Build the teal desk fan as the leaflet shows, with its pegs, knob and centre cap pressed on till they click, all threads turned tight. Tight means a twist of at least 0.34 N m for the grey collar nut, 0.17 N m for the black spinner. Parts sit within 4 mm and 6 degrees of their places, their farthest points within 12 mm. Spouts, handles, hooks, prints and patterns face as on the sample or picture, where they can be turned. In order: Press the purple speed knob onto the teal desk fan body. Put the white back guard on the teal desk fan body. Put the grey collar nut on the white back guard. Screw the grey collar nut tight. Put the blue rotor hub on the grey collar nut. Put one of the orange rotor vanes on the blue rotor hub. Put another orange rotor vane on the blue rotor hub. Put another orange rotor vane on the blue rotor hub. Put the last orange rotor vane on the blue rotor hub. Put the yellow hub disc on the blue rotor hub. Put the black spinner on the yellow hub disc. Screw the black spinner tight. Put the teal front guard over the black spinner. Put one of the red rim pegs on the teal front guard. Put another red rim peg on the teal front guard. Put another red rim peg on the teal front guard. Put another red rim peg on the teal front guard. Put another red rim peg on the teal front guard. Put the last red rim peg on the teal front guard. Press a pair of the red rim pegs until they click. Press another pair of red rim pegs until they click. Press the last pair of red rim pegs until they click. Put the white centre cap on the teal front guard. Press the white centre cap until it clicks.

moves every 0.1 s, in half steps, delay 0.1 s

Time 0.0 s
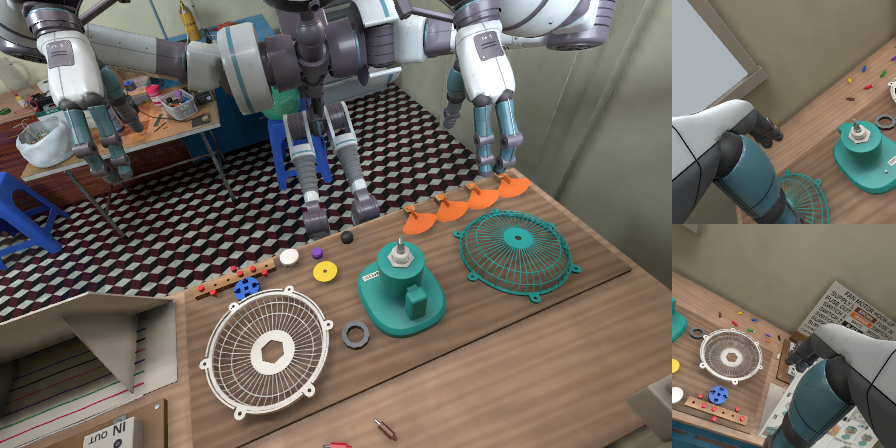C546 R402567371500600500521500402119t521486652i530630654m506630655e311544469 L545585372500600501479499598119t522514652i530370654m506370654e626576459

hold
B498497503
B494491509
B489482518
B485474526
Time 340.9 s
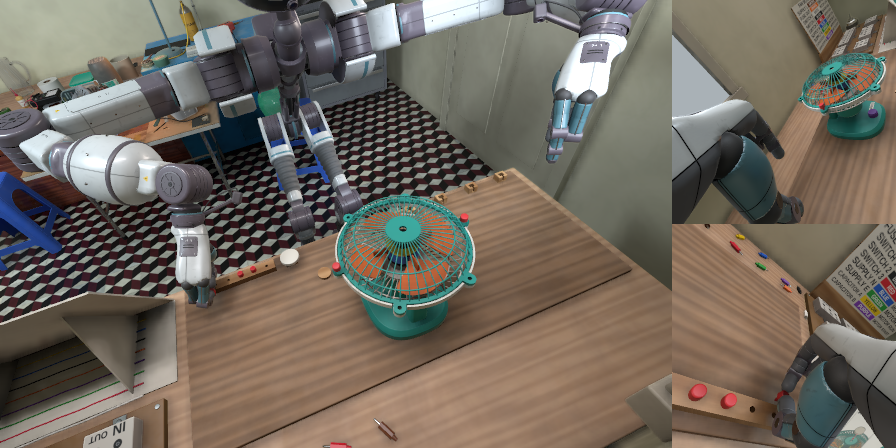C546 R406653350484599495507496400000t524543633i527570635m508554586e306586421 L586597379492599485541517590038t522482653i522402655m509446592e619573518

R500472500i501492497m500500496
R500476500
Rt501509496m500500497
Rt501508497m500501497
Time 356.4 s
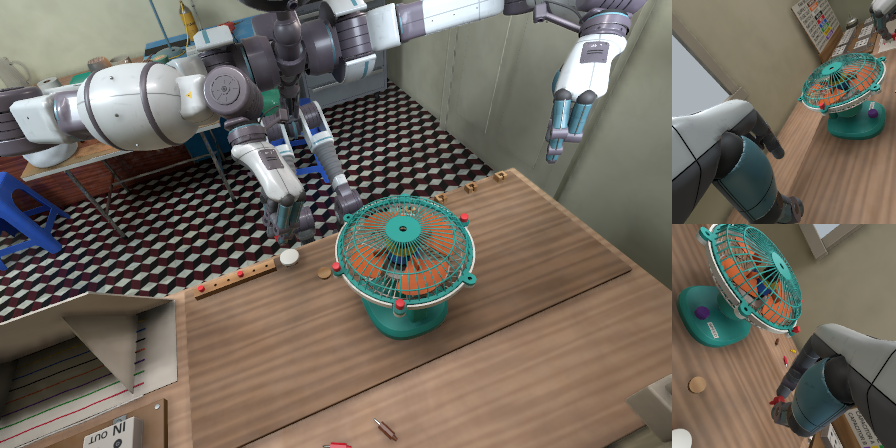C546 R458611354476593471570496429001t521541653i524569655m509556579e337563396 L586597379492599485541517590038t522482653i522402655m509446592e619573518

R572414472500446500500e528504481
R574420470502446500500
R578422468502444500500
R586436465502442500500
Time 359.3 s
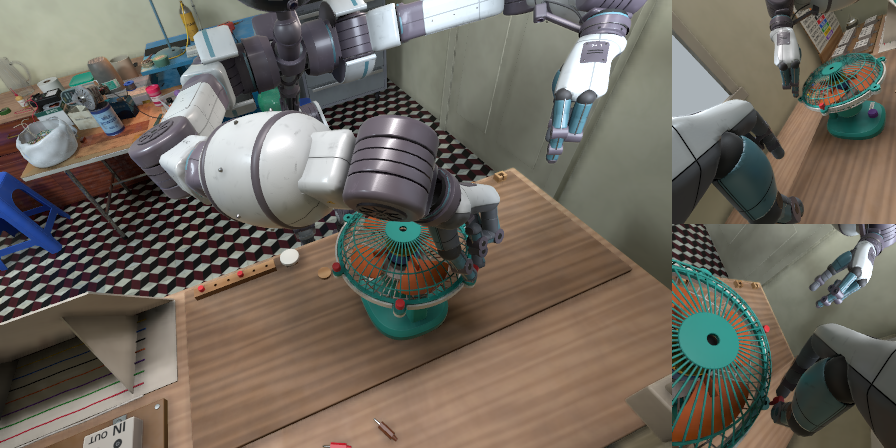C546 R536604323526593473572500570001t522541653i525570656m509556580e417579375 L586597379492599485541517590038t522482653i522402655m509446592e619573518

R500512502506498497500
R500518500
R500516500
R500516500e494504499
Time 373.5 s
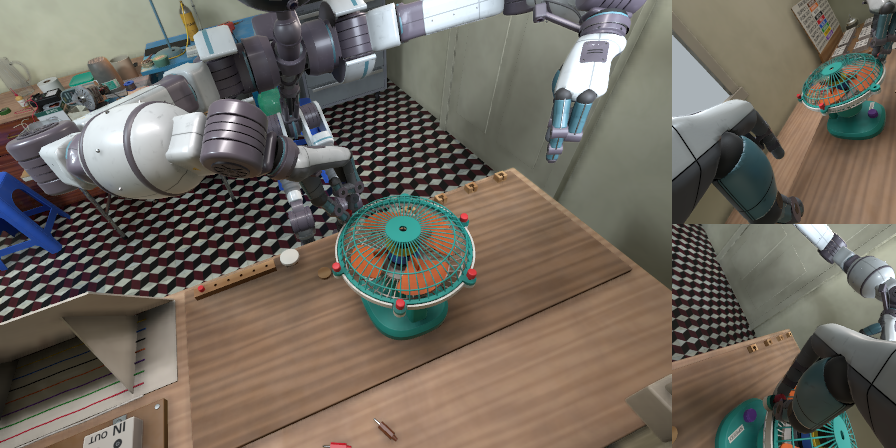C546 R489609362530594482569492572000t520545653i524572655m509556579e355577384 L586597379492599485541517589038t522482653i522402655m509446592e619573518

Rt502507498i501493498
Rt501500500i500499500
Rt500499500i500501500
hold
Rt500499500i500501500
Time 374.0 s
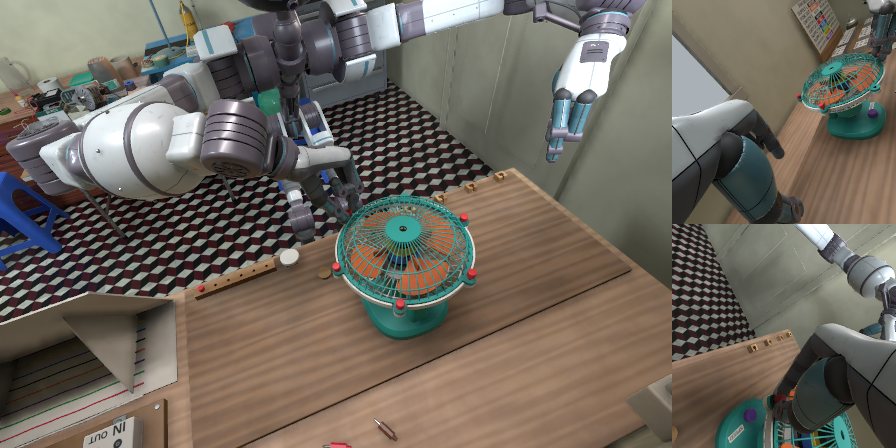C546 R489609362530594482569492572000t520544653i524573655m509556579e355577384 L586597379492599485541517589038t522482653i522402655m509446592e619573518

Rt500499500
Rt500495500i499504500
Rt500495500i499504499
Rt501494500
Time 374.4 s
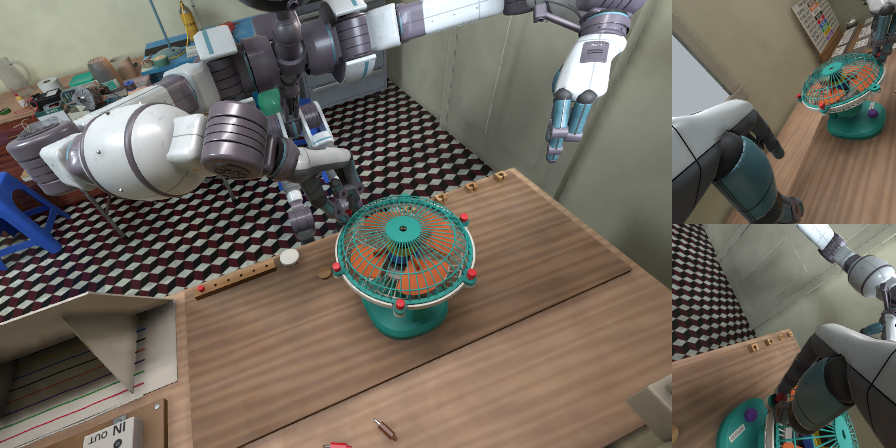C546 R489609362530594482569492572002t519542653i524575655m509556579e355578384 L586597379492599485541517589038t522482653i522402655m509446592e619573518

Ri500501500
R500496500
R500486500i500499500
R500472500t500501500m500500502e500484502
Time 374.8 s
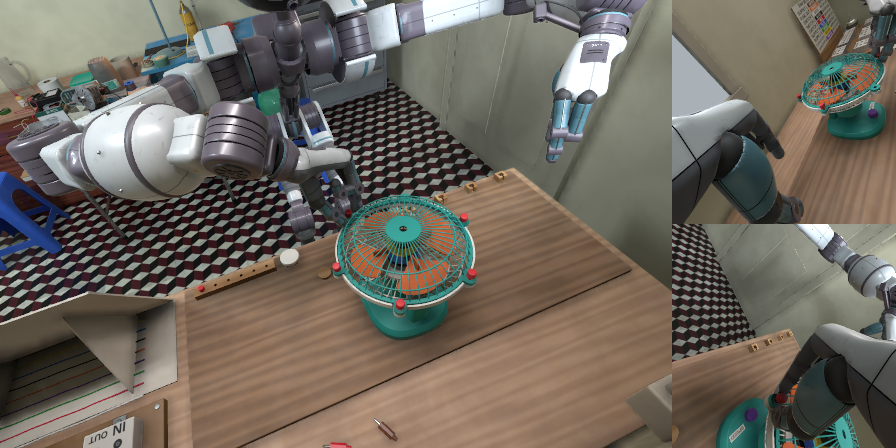C546 R489609362530594482569492572009t520537653i523578655m509555579e355578384 L586597379492599485541517590038t522482653i522402655m509446592e619573518

R500460500m500499506e502474502
R500454500t501501500m500499505
R500456500m500499509
R500470500m500500506
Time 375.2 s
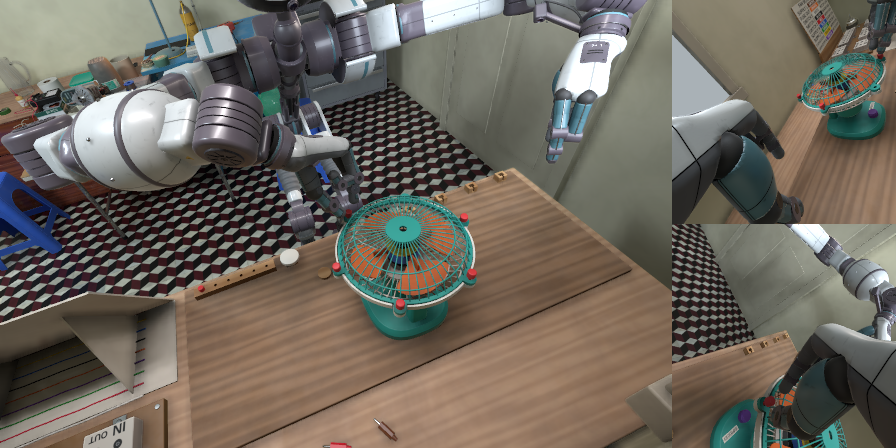C546 R489602362530594482569492572008t520538653i523577655m509554583e355574384 L586596379492599485541517589038t522482653i522402655m509446592e619573518

Rm500501505
Rm500500503
Rm500500503
hold
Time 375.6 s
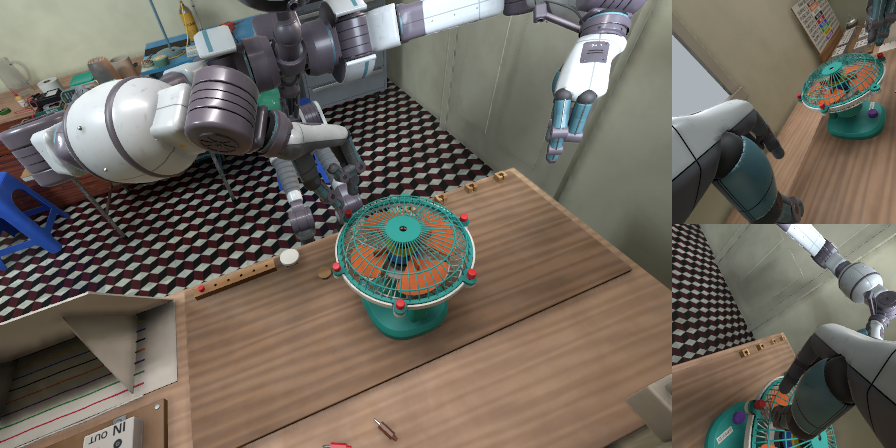C546 R489598362530594482569492572008t521538653i523577655m509555590e356572384 L586597379492599485541517590038t522482653i522402655m509446592e619573518

Rm500500502 Lt500512500i507506500m499504492
Lt502513502i507510502m499502491
R500500500 Lt502514502i507519498m499502491
Lt501512501i505519496m499502494
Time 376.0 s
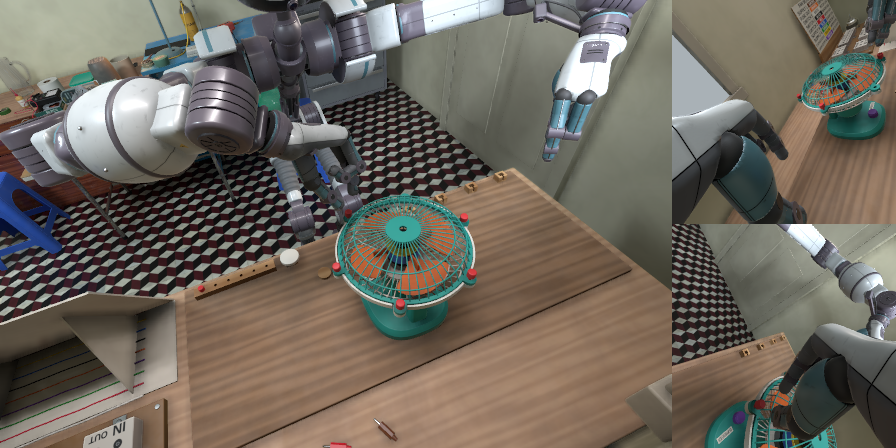C546 R489598362530594482569492572007t521538653i523577655m509554592e356572384 L586597379492599485541517589044t522493654i528409656m508448585e619573518

Lt499515498i503519495
Lt498515497i501518494
Lt499511497i499518492
Li498517491
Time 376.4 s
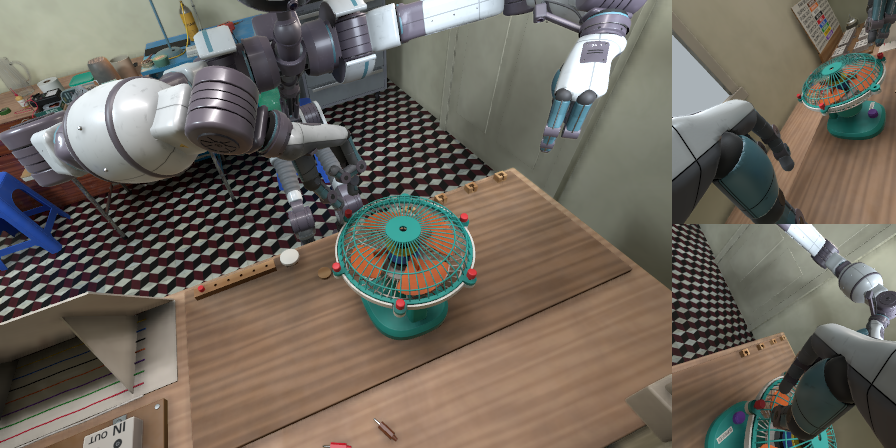C546 R489598362530594482569492572007t521538653i523577655m509554593e356572384 L586597379492599485541517589048t522510653i531434649m507450580e619573518

Li498516490
Li498515489
Li499512490
Li499507492
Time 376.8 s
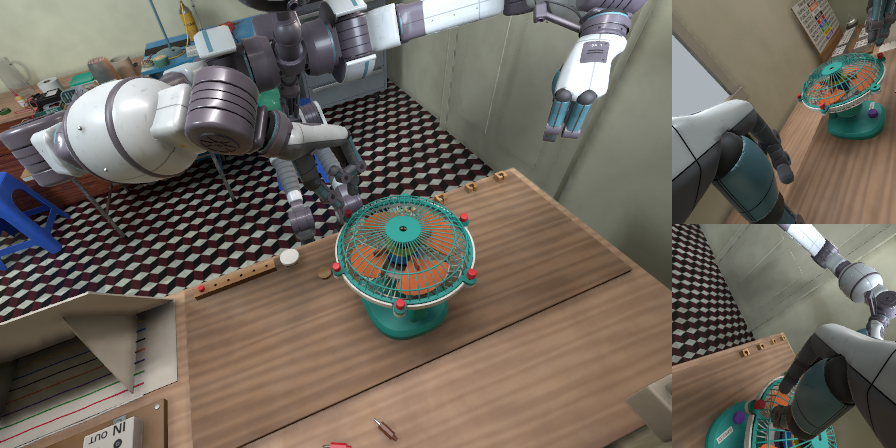C546 R489598362530594482569492572007t521538653i523577655m509554593e356572384 L586597379492599485541517590041t522513652i529454636m507450580e619573518

Li499504493
Li500503494
R492504499t500498500i499503500 Li500502494
R474510499500504500500 Li500502494
R446522496500508500500e447512522 Li500502494
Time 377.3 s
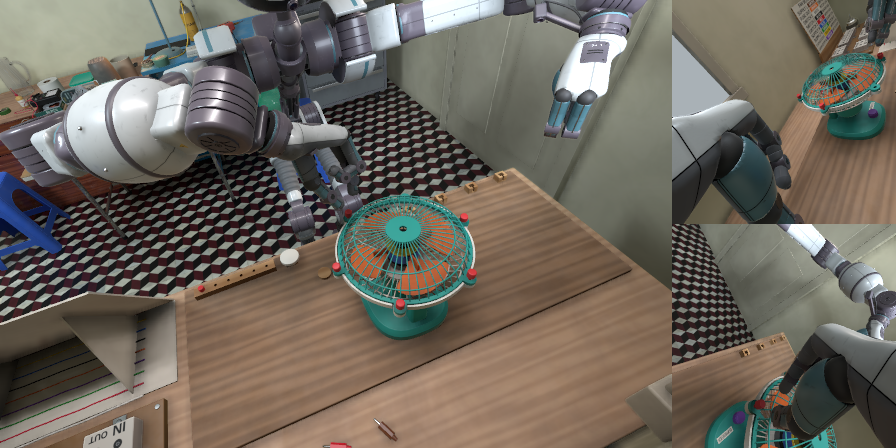C546 R489598362530594482569492572008t521538653i523578655m509554593e356573384 L586597379492599485541517590038t522514651i528461626m507450580e619573518

R418534493500512500500i500501500e417518537 Li500501494
R400542491500514498500e404524548 Li500501494
R392544492500516498500e401532556 Li500501494
R390546490498518500500e405530560 Li500500494
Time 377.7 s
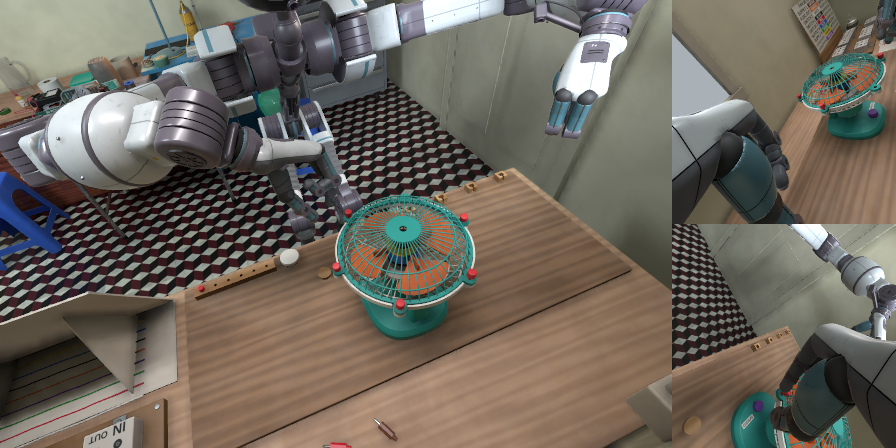C546 R475604360529593479574492567010t521536653i523580655m509554593e342576391 L586596379492599485541517589037t522513652i528462618m507450580e619573518

R392546490498518500500e406528566 Li500500494
R392544490500516500500e412526569 Li500500494
R392546492500516500500e420530570 Li500500494
R392544492500516500500e426524572 Li500500494
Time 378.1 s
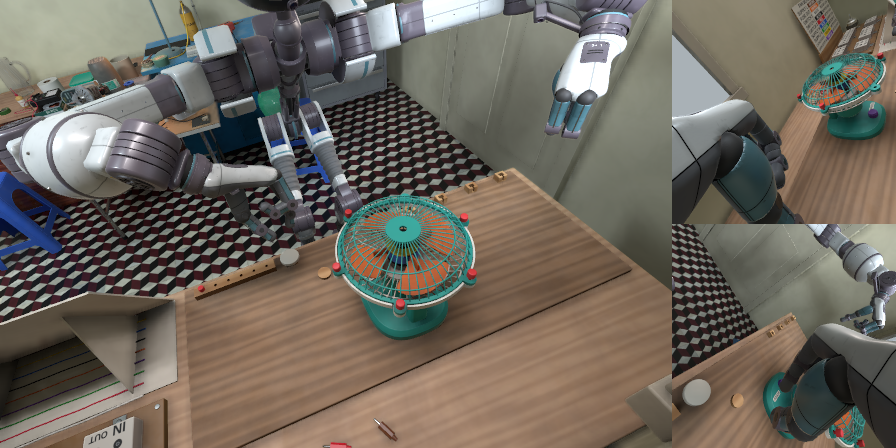C546 R453614358527593475581492558011t521536653i523580655m509554593e323582404 L586597379492599485541517589037t522513652i528463611m507450580e619573518

R392546492500516500500 Li500499494
R392544490500516500500 Li500499495
R392546490500516502500 Li500499495
R392546490500516502500 Li500498495
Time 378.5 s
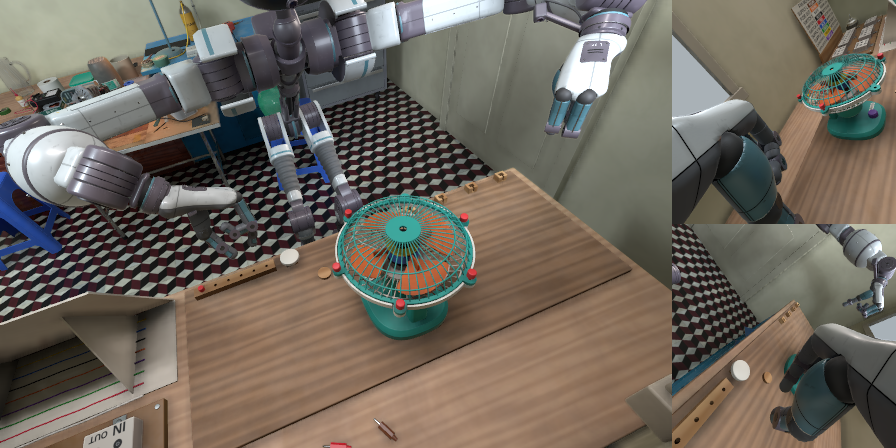C546 R431623357525593472587492548011t521536653i523580655m509554593e308587419 L586597379492599485541517589037t522513652i528462603m507450580e619572518

R392546492500516500500 Li500498495
R396548493498516500500 Li500498495
R402550491498516500500 Li500498495
R428552494500512502500 Li500498495
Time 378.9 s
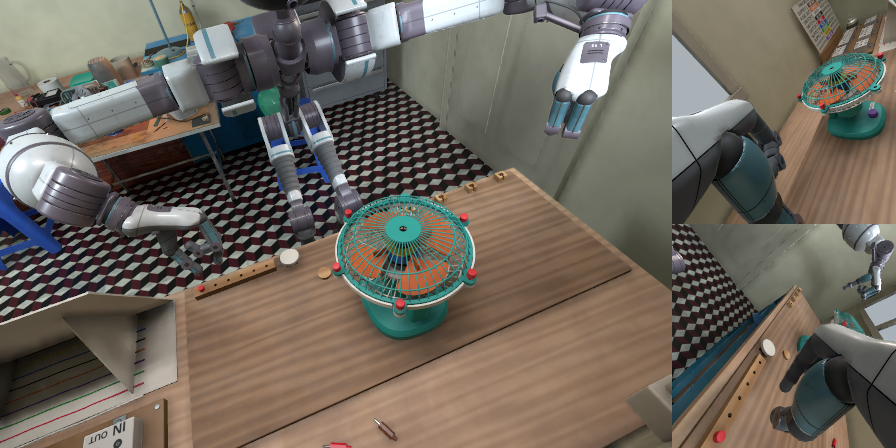C546 R410632355521592469592492538011t521536653i523580655m509554593e297591435 L586597379492599485541517589038t522513652i528460596m507450580e619572518

R462550496 Li500498495
R490538499 Li501498495
R500520498 Li501497496
Li501497496
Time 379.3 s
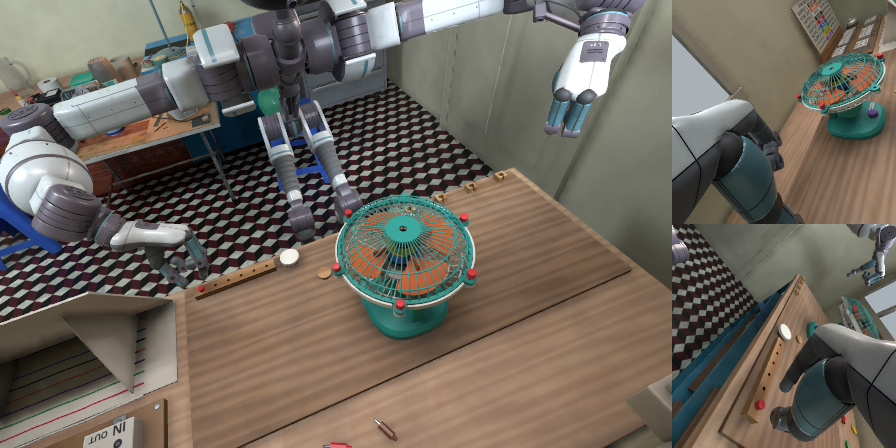C546 R400641354519593467594492533011t521536653i523580655m509554593e293592442 L586597379492599485541517590039t522513652i529457590m507450580e619572518

Li500497496
Li500497496
Li500497496
R500510502 Li501497496
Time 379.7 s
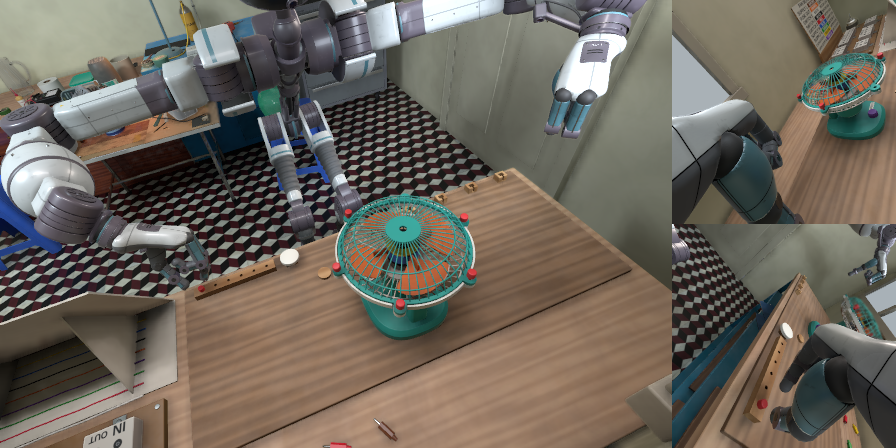C546 R400642354519593467594492533011t521536653i523580655m509554593e293592442 L586597379492599485541517589041t522513652i529453585m507450580e619572518

R500522502500502498500 Li501496497
R500530504 Li501497497
R500530502
R500528500 Li500499499
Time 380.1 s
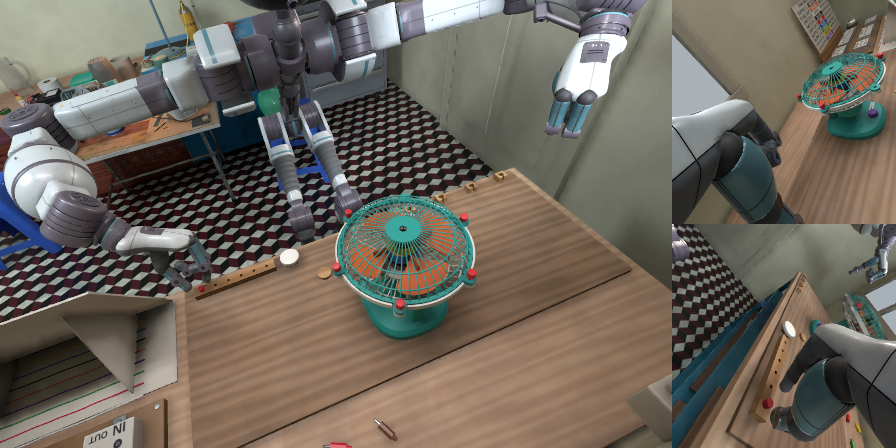C546 R400646354519593467594492532011t521536653i523580655m509554593e293592443 L586597379492599485541517589044t522513652i530449580m507450580e619572518

R500524500
R500514500
hold
hold
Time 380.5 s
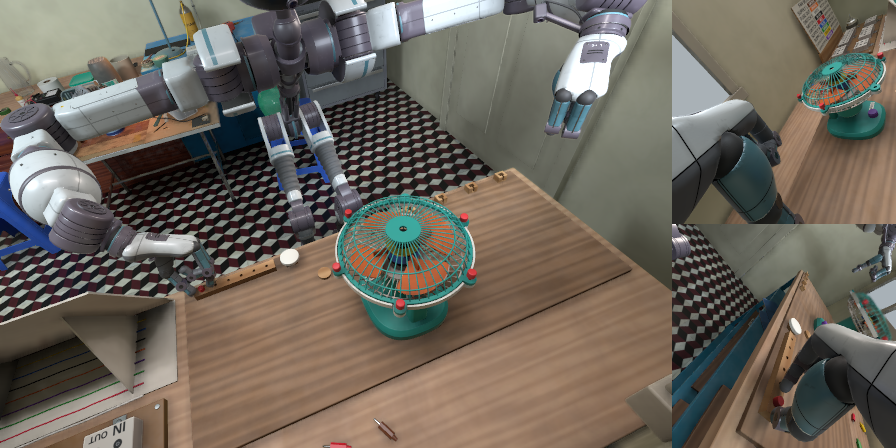C546 R400650354520592467594492532010t521536653i523580654m509554593e293593443 L586597379492599485541517590044t522513652i530448579m507450580e619572518

R500494500
R500484500
R500468500
R500458500
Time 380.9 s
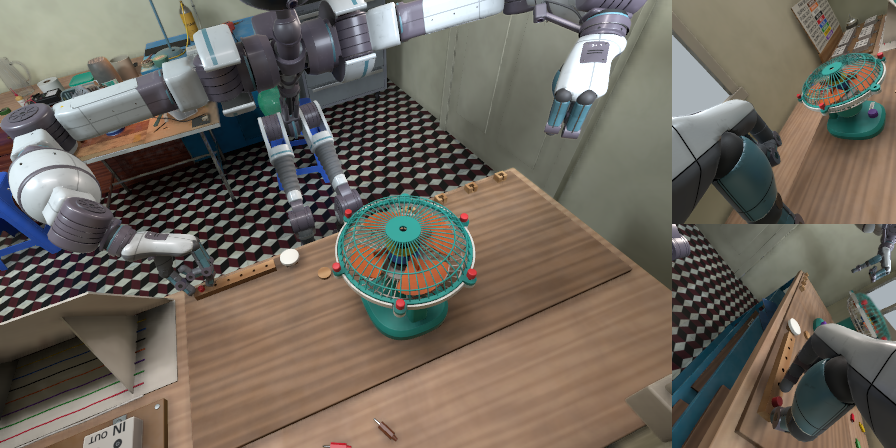C546 R400649354520592467594492533011t521536653i523580655m509554593e293592443 L586597379492599485541517590044t522513652i530448579m507450580e619572518

R500452500
R500460500
R500474500
hold
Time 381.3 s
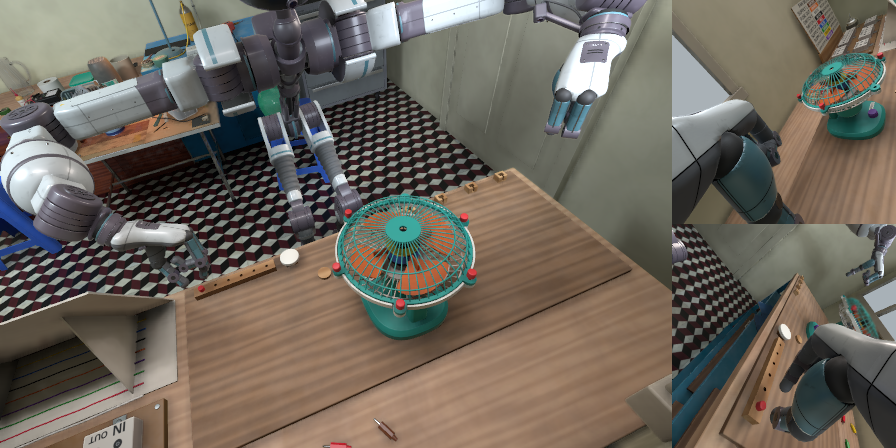C546 R400640354519592467594492533011t521536653i523580655m509554593e293592443 L586597379492599485541517589044t522513652i530448579m507450580e619572518

hold
hold
hold
R500490500
R500478500
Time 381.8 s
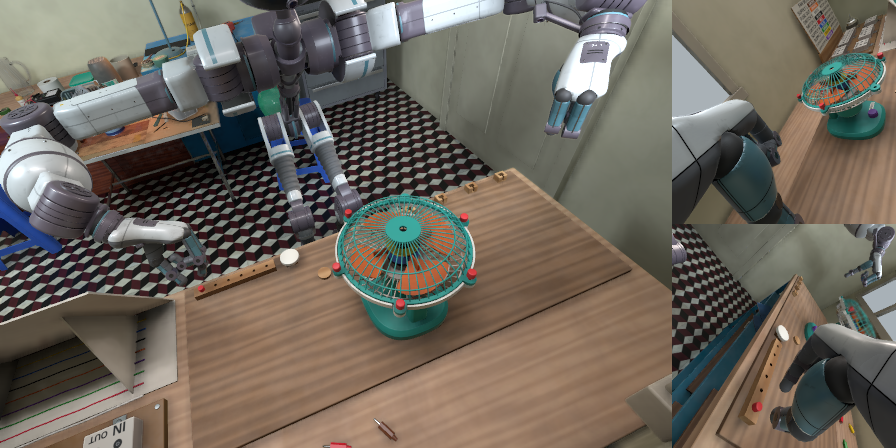C546 R400639355519592467594492533011t521536653i523580655m509554593e293592443 L586597379492599485541517590044t522513652i530448579m507450580e619572518

R500460498
R500450500
R502454500
R500466500
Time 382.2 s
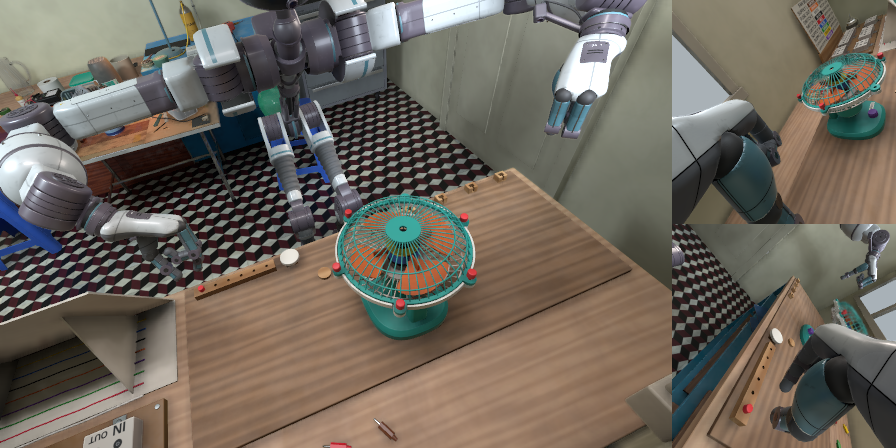C546 R400632354520592467594492533011t521536653i523580655m509554593e293591442 L586597379492599485541517590044t522513652i530448579m507450580e619572518

R500484500
hold
R500500500
hold
hold
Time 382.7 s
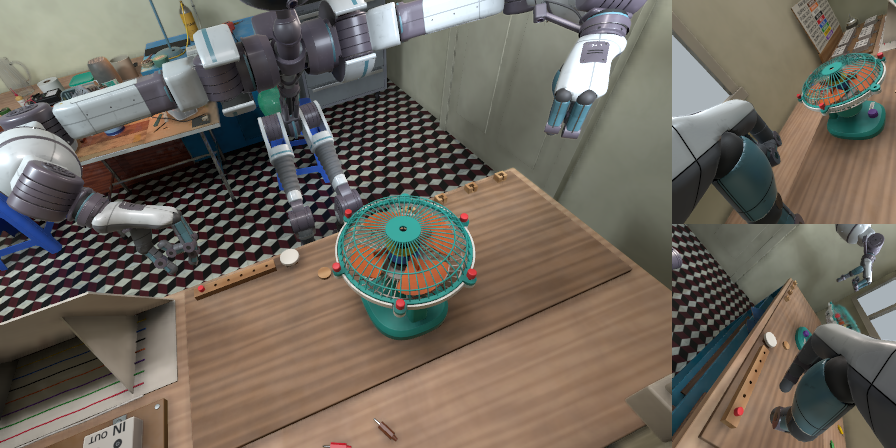C546 R400628354520592467594492533011t521536653i523580655m509554593e293591442 L586597379492599485541517590044t522513652i530448579m507450580e619572518

Rt500498501i499503501
Rt500488503i499515503
Rt500471503i498531502
Rt501463500i499538499
Rt501462496i500534495
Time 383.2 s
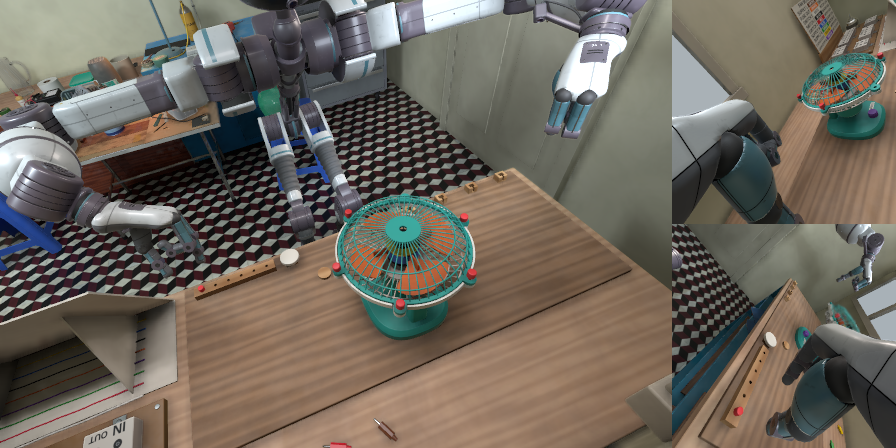C546 R400628354520592467594492533040t521518656i522602658m509554593e293591442 L586597379492599485541517590044t522513652i530448579m507450580e619572518

hold
hold
hold
Ri500501500
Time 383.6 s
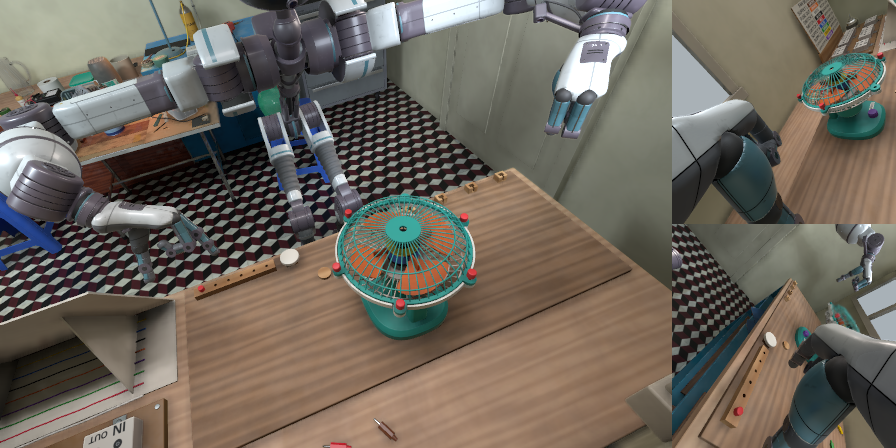C546 R400628354520592467594492533083t522488652i522628653m509554593e293591442 L586597379492599485541517590044t522513652i530448579m507450580e619572518

Rt500507501i500491502
R500500496502506502500t500511501i500487502
R501502492504512502500t500513501i500485501
R503508490508520503500t499512500i499488500
R503516492510524503500t499511500i499489500
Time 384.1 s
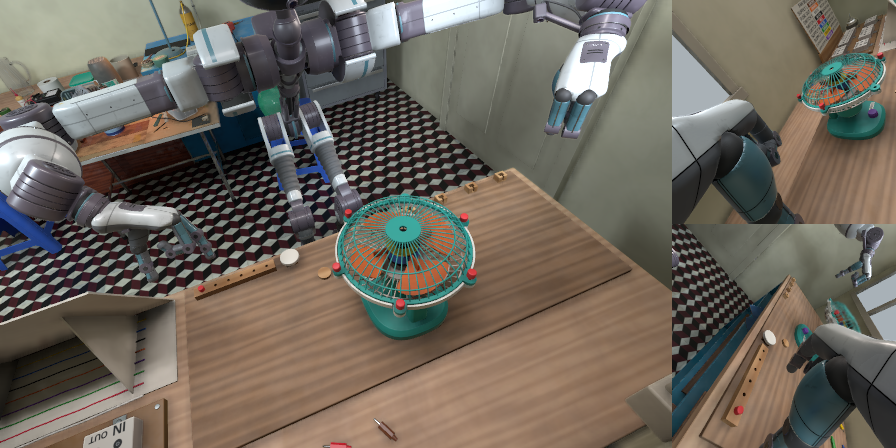C546 R400628354517593468595492529068t522497653i522616655m509554593e293591442 L586597379492599485541517590044t522513652i530448579m507450580e619572518

R505522494510528505500t500511500i500489497
R502524496510528505500t500510498i501489491
R502524496512530503500t501511491i502490486
R502526498512530501500t502512484i503491484
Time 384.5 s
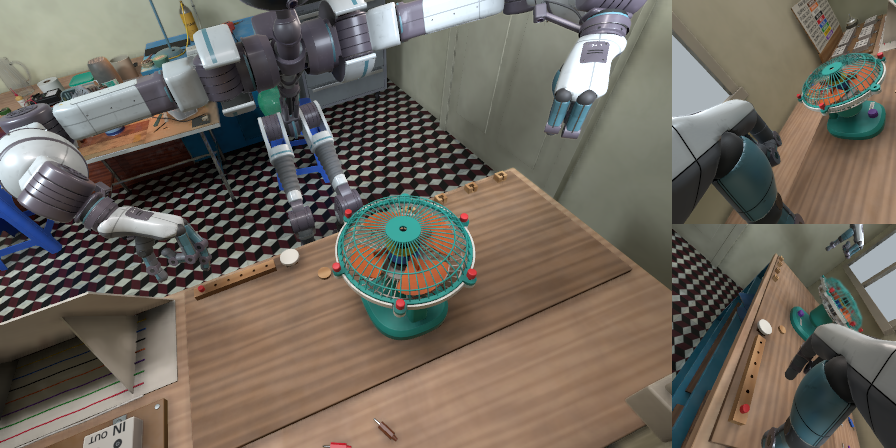C546 R400632353509596472599494511047t521510653i522601651m509554593e294591441 L586597379492599485541517590044t522513652i530448579m507450580e619572518

R502528498512528501500t502510482i502491489
R500528496510526501500t502507488i502491495
R500532496508524501500t500507495i501490499
R500534498506518501500t500509499i501495500
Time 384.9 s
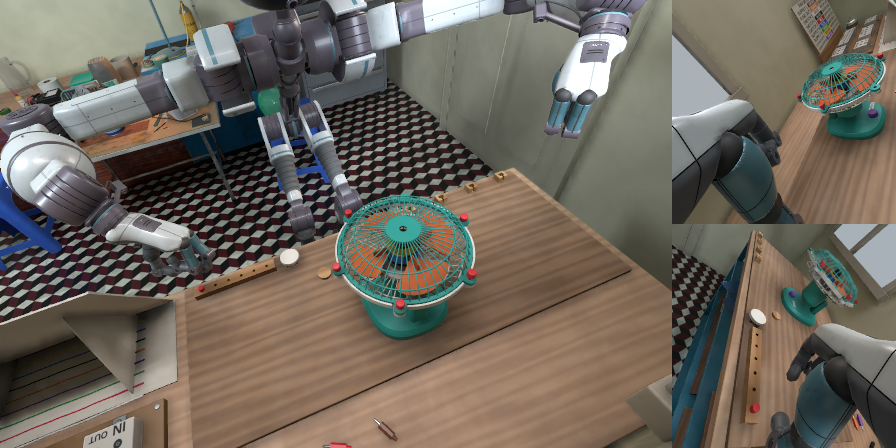C546 R400637352503598479599495491027t524524635i525589635m509554593e294591441 L586597379492599485541517590044t522513652i530448579m507450580e619572518

R500534500504510500500t500509500i501495500
R500528500502504500500i500496500
R500522500t500501500
R500514500t500500499i500498500
